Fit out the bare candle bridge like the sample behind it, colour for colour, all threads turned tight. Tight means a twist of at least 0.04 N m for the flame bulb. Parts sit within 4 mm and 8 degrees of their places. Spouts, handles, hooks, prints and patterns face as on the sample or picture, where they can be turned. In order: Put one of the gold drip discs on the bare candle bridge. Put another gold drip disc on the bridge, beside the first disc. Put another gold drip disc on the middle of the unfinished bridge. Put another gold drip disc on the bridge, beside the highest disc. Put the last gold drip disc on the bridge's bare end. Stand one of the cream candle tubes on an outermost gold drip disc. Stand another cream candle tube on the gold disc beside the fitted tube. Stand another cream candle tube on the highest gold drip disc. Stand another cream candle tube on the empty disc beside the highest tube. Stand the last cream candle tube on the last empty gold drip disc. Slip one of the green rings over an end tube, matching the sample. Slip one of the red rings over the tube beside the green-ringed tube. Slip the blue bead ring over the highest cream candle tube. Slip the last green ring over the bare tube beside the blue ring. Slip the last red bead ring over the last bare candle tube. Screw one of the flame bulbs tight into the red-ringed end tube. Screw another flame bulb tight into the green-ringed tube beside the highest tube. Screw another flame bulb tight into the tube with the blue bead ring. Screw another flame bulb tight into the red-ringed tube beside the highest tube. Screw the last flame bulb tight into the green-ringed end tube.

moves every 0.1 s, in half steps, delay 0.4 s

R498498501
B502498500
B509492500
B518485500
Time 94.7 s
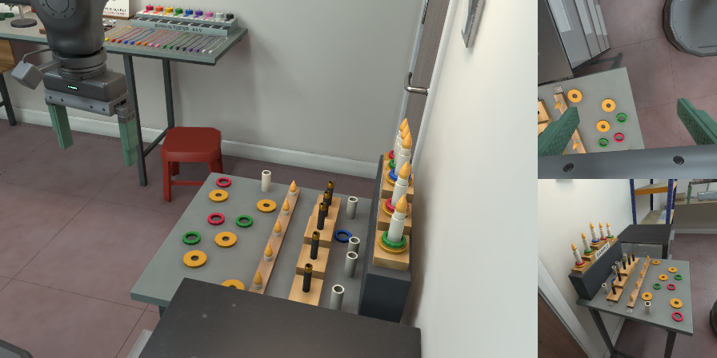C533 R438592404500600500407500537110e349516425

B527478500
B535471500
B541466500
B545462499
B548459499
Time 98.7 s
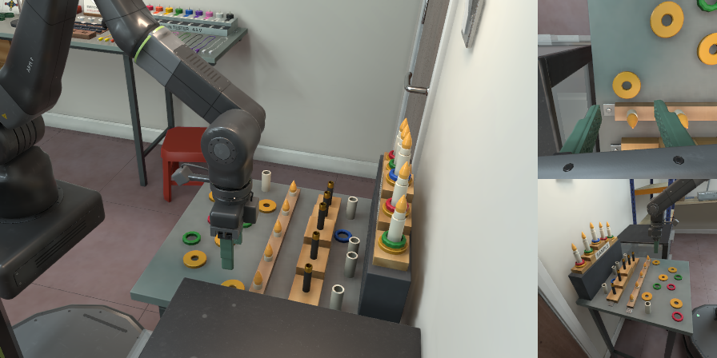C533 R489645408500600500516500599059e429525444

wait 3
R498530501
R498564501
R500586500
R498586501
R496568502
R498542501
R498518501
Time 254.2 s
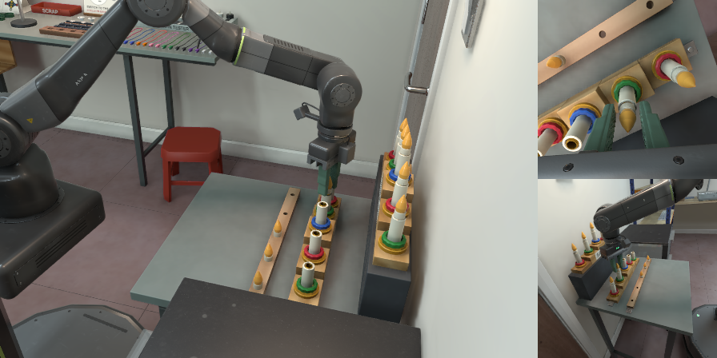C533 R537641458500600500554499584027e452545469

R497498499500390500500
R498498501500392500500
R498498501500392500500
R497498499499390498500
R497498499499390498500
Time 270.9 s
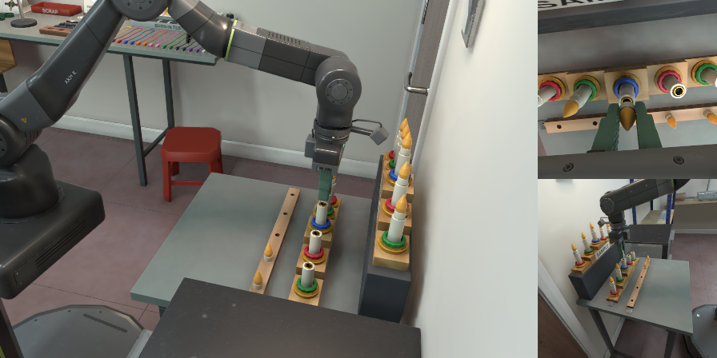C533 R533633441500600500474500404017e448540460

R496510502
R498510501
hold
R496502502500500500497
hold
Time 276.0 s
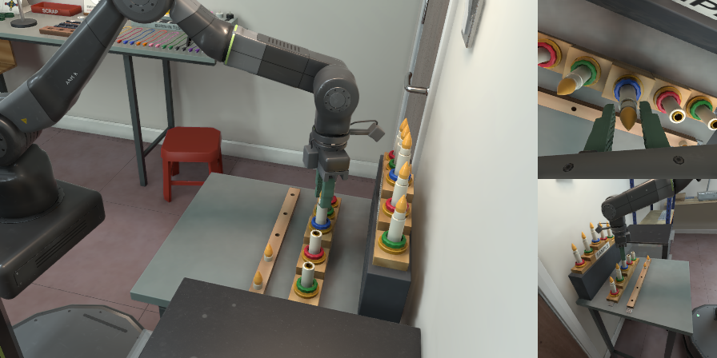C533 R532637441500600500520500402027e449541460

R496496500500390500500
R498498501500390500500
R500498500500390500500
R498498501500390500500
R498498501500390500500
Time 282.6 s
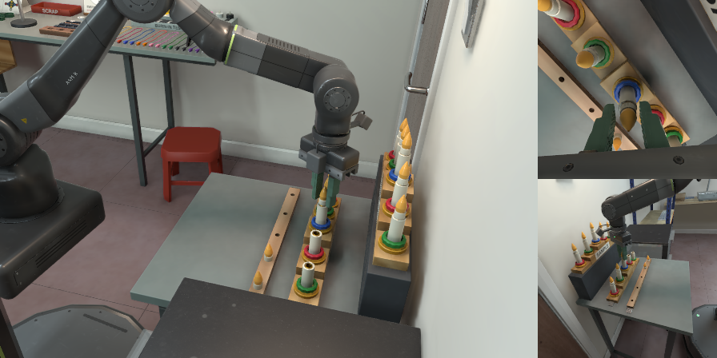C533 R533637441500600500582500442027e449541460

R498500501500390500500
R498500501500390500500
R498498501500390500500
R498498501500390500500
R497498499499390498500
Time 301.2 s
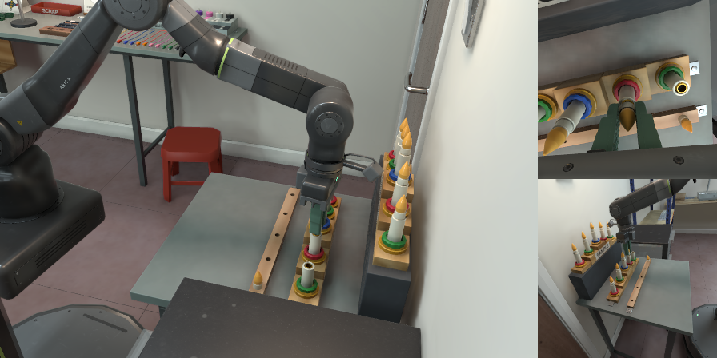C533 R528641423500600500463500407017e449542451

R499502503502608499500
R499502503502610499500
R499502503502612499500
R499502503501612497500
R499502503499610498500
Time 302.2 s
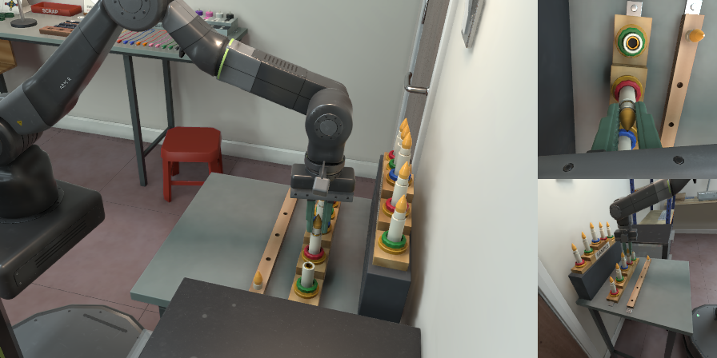C533 R528641423500600500402500517017e449542451

R500502500499612498500
R500502500499612498500
R500502500500610500500
R498502501500610500500
R498502501499612498500
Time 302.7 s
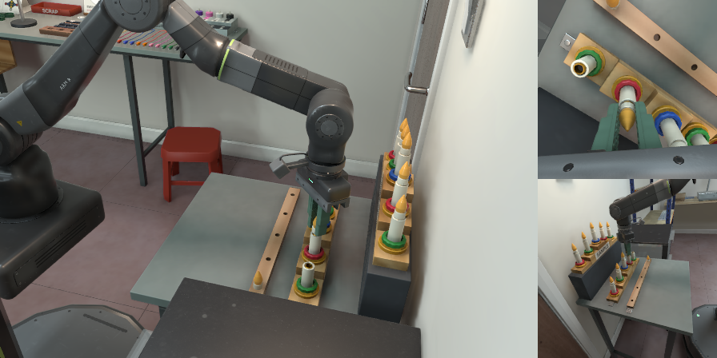C533 R528641423500600500465500594017e449542451

R498502501500612500500
R498502501500610500500
R498502501500610500500
R498502501500612500500
R498502501500612500500
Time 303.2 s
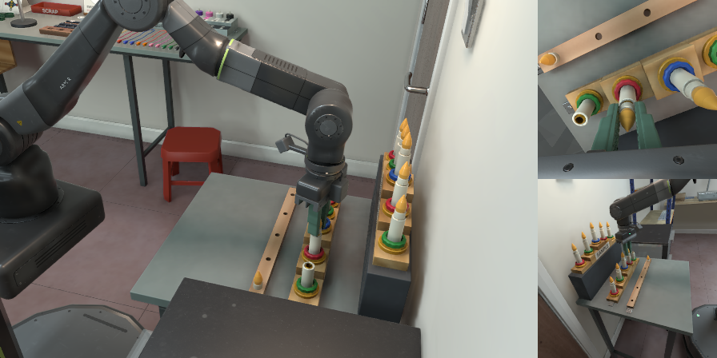C533 R528641423500600500571500571017e449542451

R498502501500612500500
R498502501500612500500
R496502502500610500500
R496502502500610500500
R496502502500612500500
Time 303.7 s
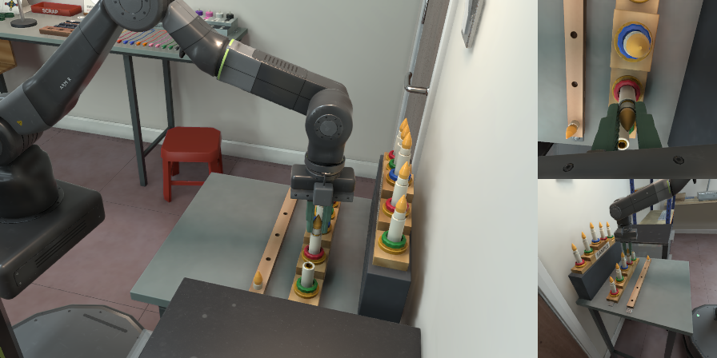C533 R528641423500600500599500485017e449542451

R496502502500604500500
R496502502500564500500
R496502502500524500500
hold
hold
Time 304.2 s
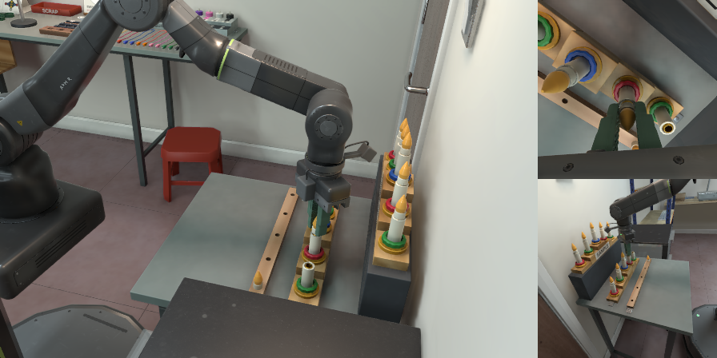C533 R528641423500600500537500407017e449542451

R498498501
hold
hold
hold
R498498501500500500510
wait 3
R498498501500496500500
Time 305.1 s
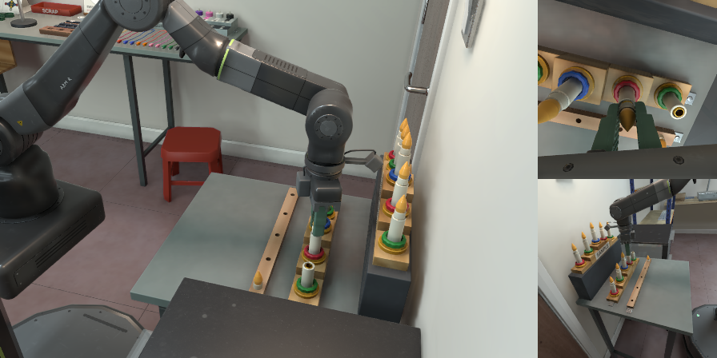C533 R528641423500600500509500400017e449542451

R498500501500462500500
R496502502500418500500
R496502502500396500500
R498498501500392500500
R498498501500390500500
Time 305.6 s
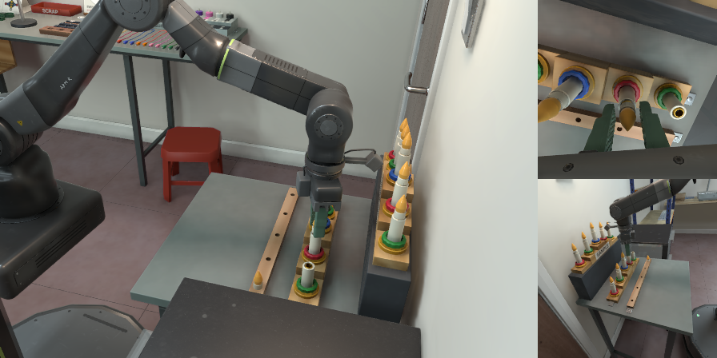C533 R528641423500600500521500402027e449542451

R498498501500388500500
R498498501500390500500
R498498501500390500500
R498498501500390500500
R498498501500390500500
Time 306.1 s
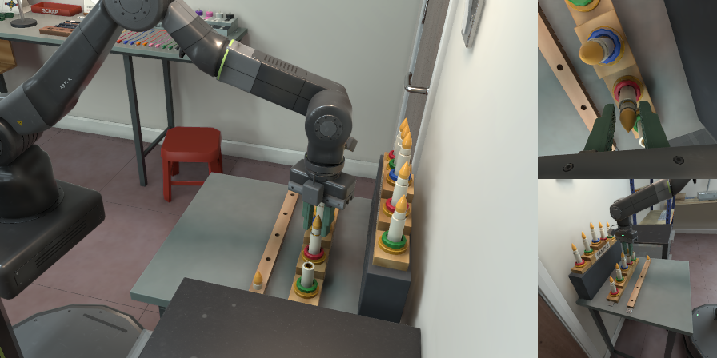C533 R528641424500600500594500466027e449542451

R498498501500390500500
R498500501500390500500
R498500501500390500500
R498498501500390500500
R498498501500390500500
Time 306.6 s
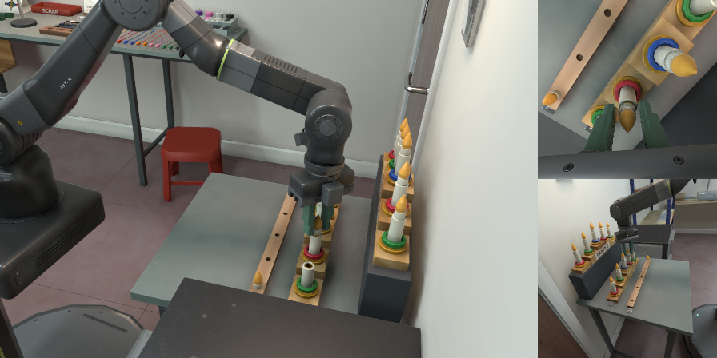C533 R528641424500600500577500564027e449542451

R498498501500390500500
R498498501499388498500
R498498501499388498500
R498498501500390500500
R500498500498394501500
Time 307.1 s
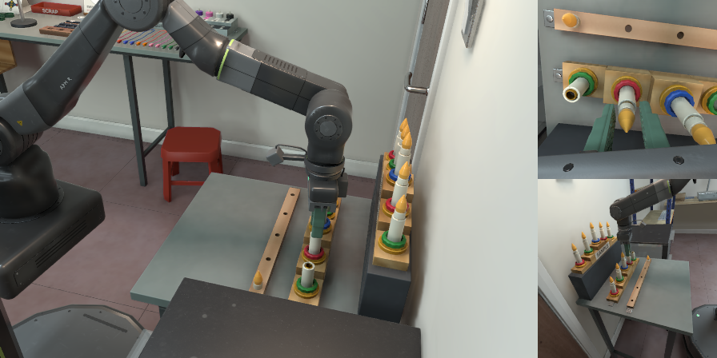C533 R528641424500600500494500600027e449542451

R498498501498428501500
R498498501500470500500
hold
R498500501
hold
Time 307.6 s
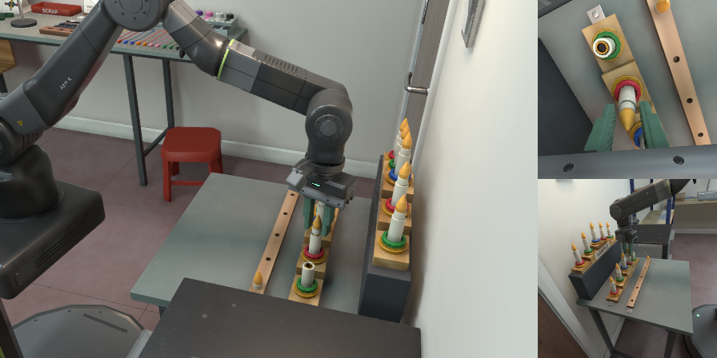C533 R528641424500600500412500548027e449542451

hold
R498498501500500500488
hold
hold
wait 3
R496498502499518498500
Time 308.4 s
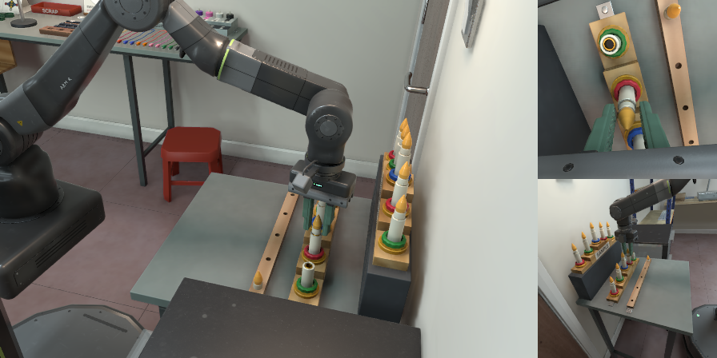C533 R528641424500600500409500542027e449542451

R496498502500560500497
R496498502500596500500
R496498502500610500500
R496498502500612500500
R496498502500612500500
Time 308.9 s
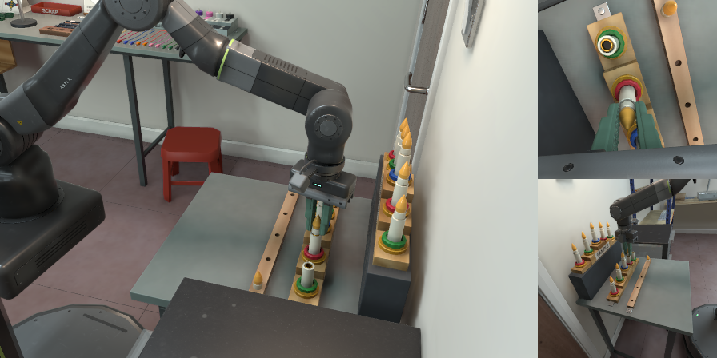C533 R529641424500600500415500553017e449542451

R496498502500612500500
R496498502500612500500
R496498502500610500500
R496498502500610500500
R496498502500612500500
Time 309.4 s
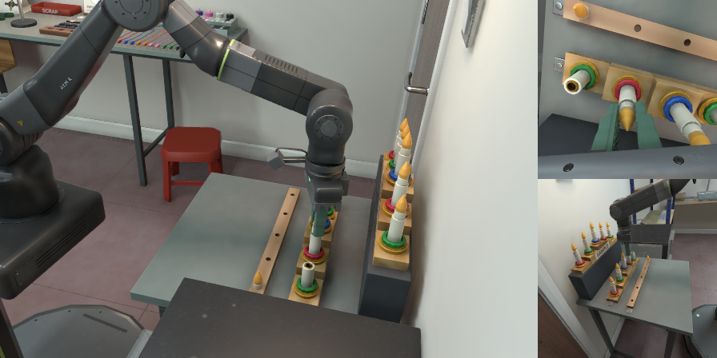C533 R529641423500600500511500599017e449542451

R497498504500612500500
R497498504502612499500
R497498504502612499500
R497498504500612500500
R497498504500612500500
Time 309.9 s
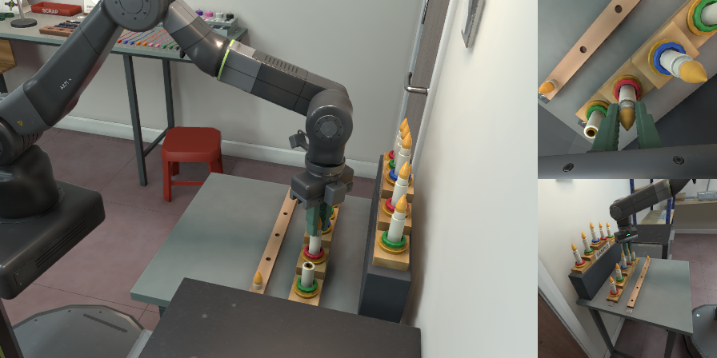C533 R529641423500600500587500550017e449542451

R497498504502610499500
R497498504502610499500
R499498503500612500500
R499498503500612500500
R499498503500594500500
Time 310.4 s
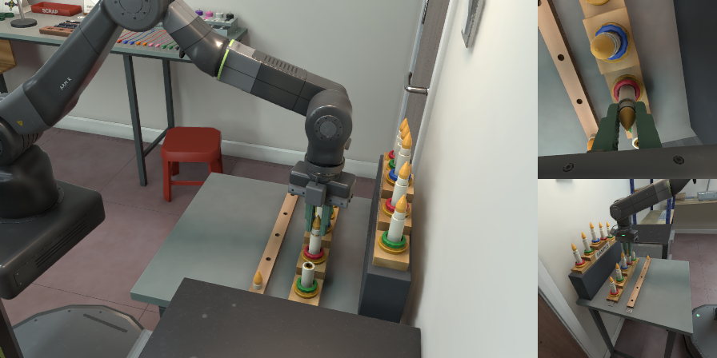C533 R528641423500600500587500450017e449542451

R499498503500552500500
hold
hold
R499498503499498498510
hold
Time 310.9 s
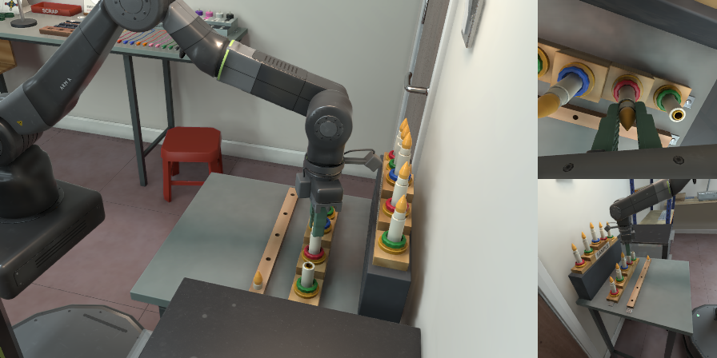C533 R528641423500600500511500401017e449542451

hold
hold
R499498503500500500500
hold
R498500501500496500500
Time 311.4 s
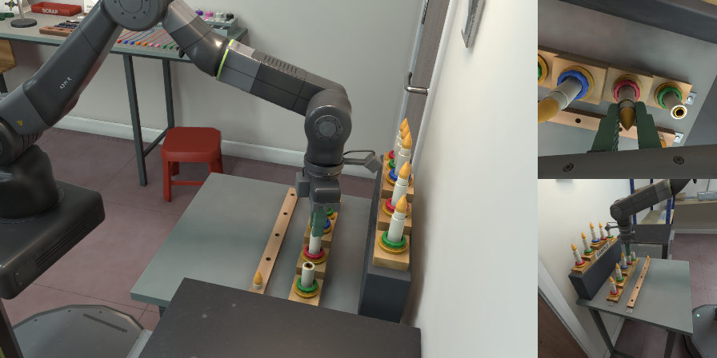C533 R528641423500600500509500400017e449542451

R498500501500462500500
R498498501500418500500
R498498501500396500500
R498498501500390500500
R498498501500390500500
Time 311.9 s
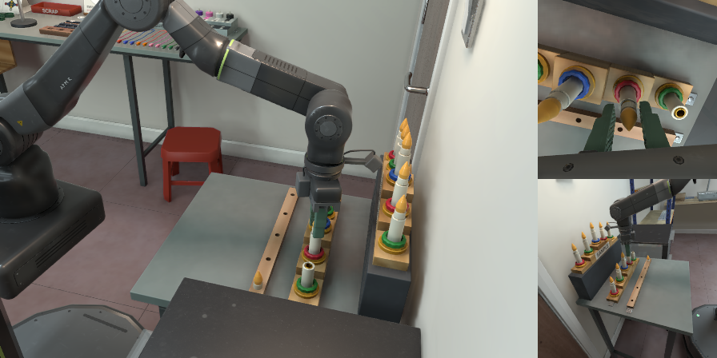C533 R528642424500600500514500401027e449542452

R498498501500390500500
R497498499500390500500
R497498499500390500500
R500498500500390500500
R498500501500390500500
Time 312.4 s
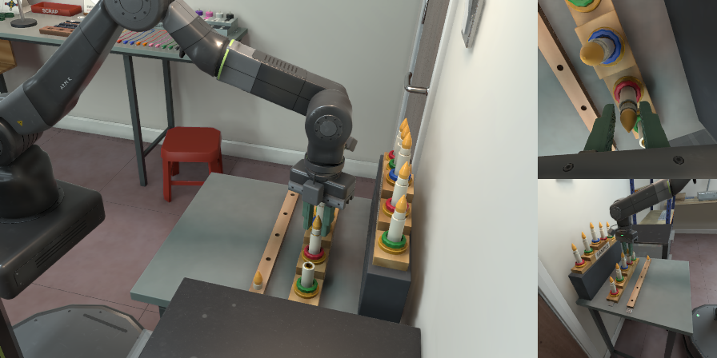C533 R528641424500600500594500466027e449542452

R498500501500390500500
R498498501500390500500
R498498501500390500500
R498498501500388500500
R498498501500388500500
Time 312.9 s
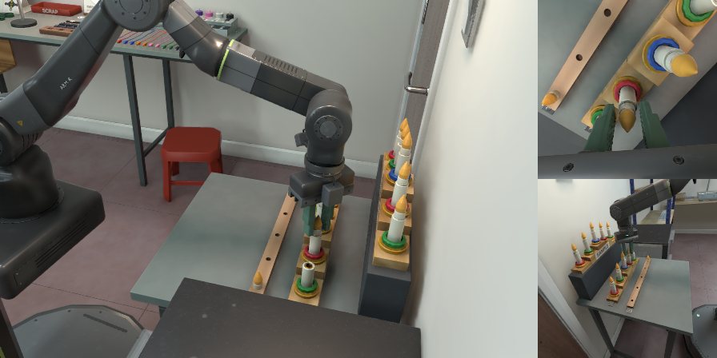C533 R528642424500600500577500564027e449542451

R498498501500390500500
R498500501499390498500
R498500501499390498500
R498498501500390500500
R498498501498394501500
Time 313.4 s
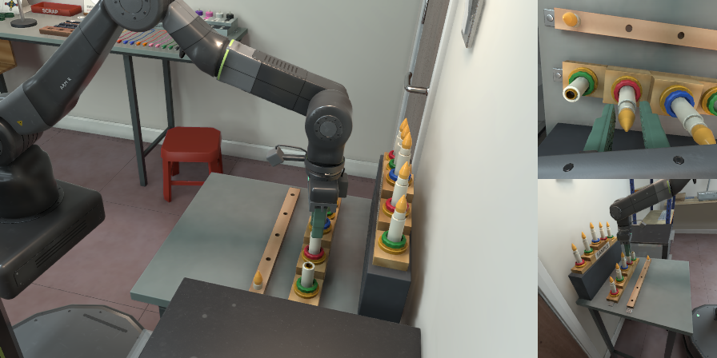C533 R528641424500600500493500600027e449542451

R498498501498428501500
R498498501500470500500
hold
hold
R498498501500502500488
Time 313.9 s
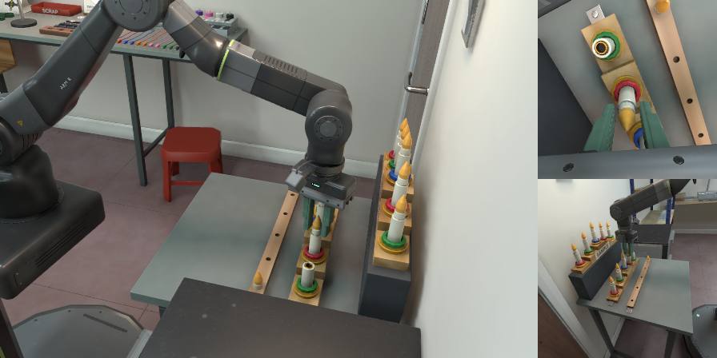C533 R528642424500600500413500548027e449542451

hold
hold
hold
R496500502499502498497
R496500502499536498500
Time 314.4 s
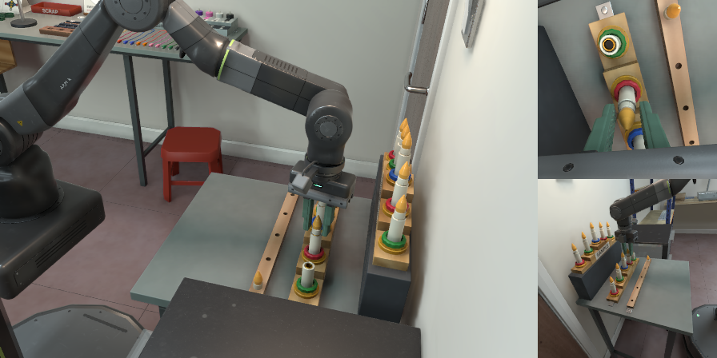C533 R528641424500600500410500543023e449542451

R498500501500582500500
R496500502500606500500
R496500502500610500500
R496500502500610500500
R496500502500612500500
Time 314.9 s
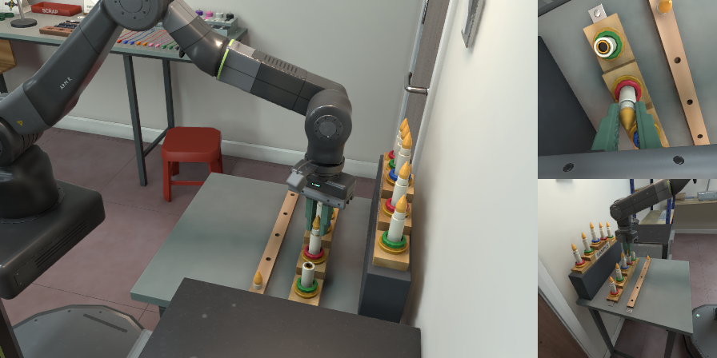C533 R528641424500600500420500560017e449542451

R496500502502610499500
R496500502502610499500
R496500502500610500500
R496500502500610500500
R497500504502612499500
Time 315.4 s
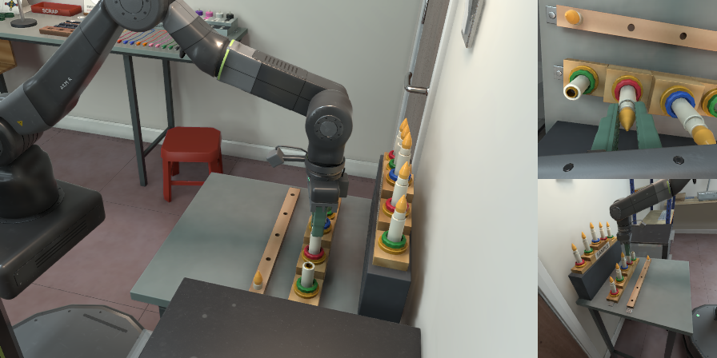C533 R529641423500600500511500599017e449542451

R497500504502612499500
R497500504500610500500
R497500504500610500500
R497500504502610499500
R497500504502610499500
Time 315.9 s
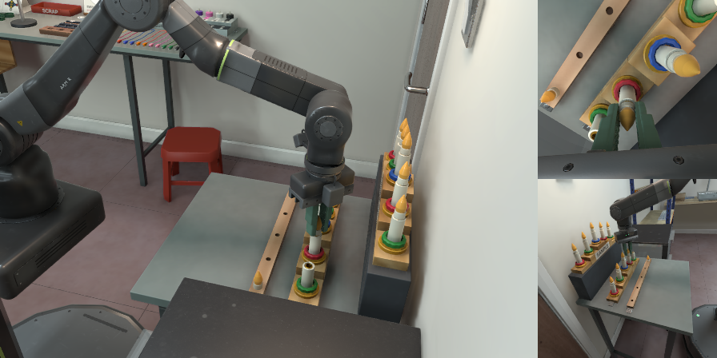C533 R528642423500600500595500530017e449542451

R497500504500610500500
R499498503500610500500
R499498503502610499500
R499498503501608497500
R499498503500574500500
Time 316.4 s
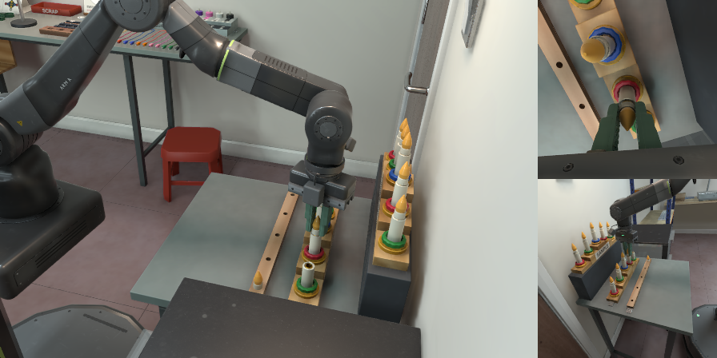C533 R528642423500600500581500441017e449542451

R499498503500530500500
hold
hold
R499498503500498500510
hold
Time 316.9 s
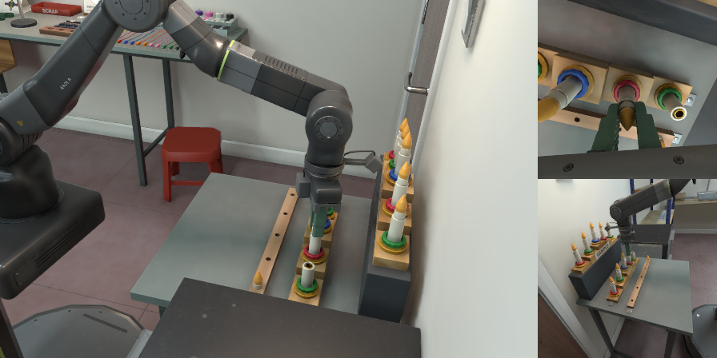C533 R528642423500600500509500400017e449542451

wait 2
R498498501500496500500
R498500501500462500500
R498500501500418500500
R498498501500396500500
R498498501500390500500
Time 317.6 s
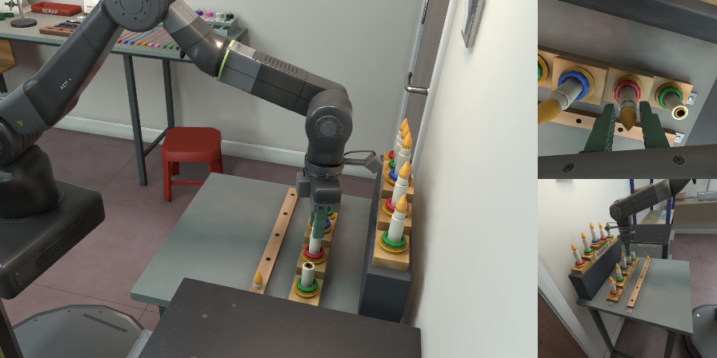C533 R528642424500600500509500400027e449542451

R498498501500390500500
R498498501500390500500
R498498501500390500500
R498498501500390500500
R498500501500390500500
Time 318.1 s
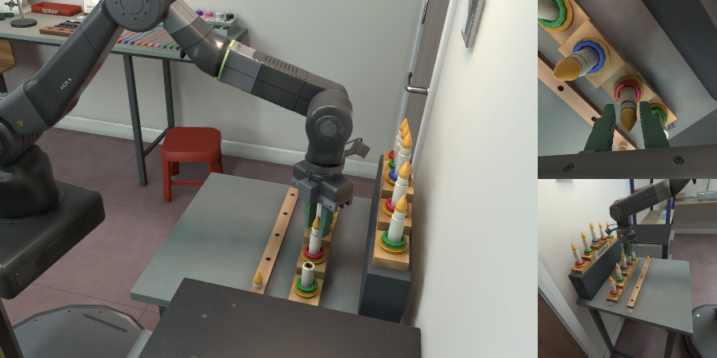C533 R528642424500600500579500439027e449542451

R497500499500390500500
R497498499500388500500
R498498501500388500500
R498498501500390500500
R498498501500390500500
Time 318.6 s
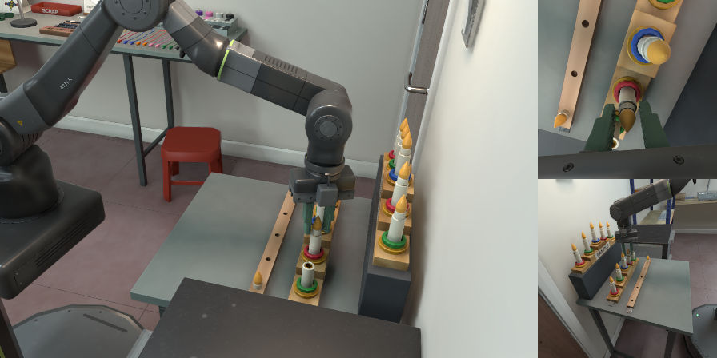C533 R528642424500600500596500527027e449542452

R498498501500390500500
R498498501500390500500
R498500501500390500500
R498500501500390500500
R498498501499390498500
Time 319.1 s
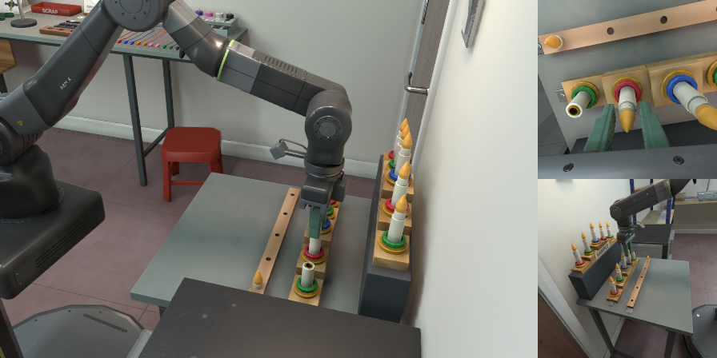C533 R528642424500600500524500597027e449542451

R498498501499392498500
R498498501500428500500
R500498500500472500500
hold
hold
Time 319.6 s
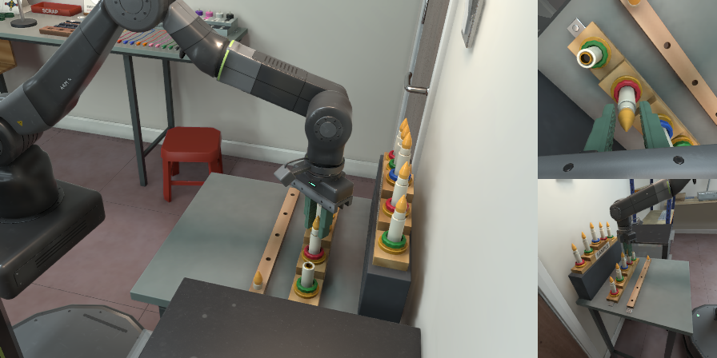C533 R528642424500600500428500570027e449542451

R498498501500500500488
hold
R498500501
hold
R496500502500504500500
R496500502500538500500
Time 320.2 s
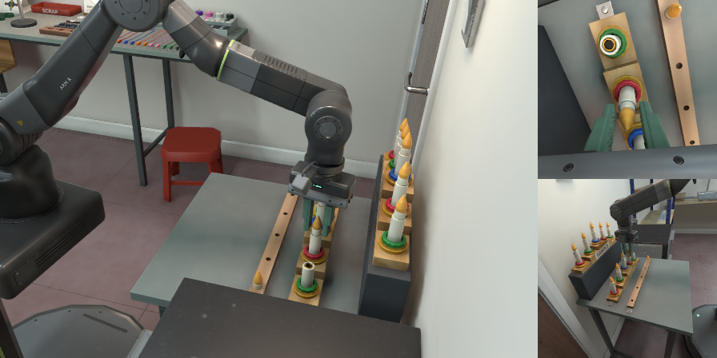C533 R528642424500600500410500543027e449542451

R496500502500582500497
R496500502500604500500
R496500502500610500500
R496500502500612500500
R496500502500612500500
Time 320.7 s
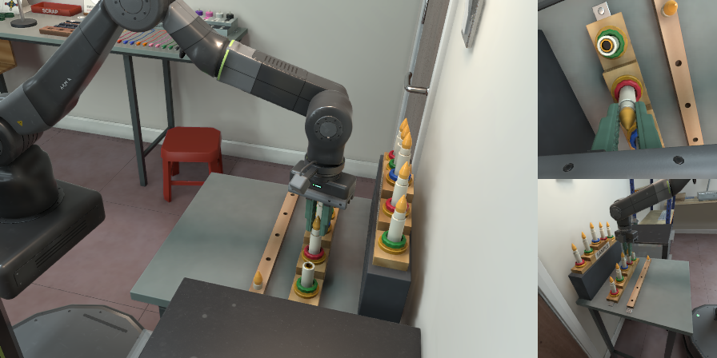C533 R528642424500600500415500553017e449542451

R496500502500612500500
R496500502500612500500
R496500502500612500500
R496500502500612500500
R497500504502612499500
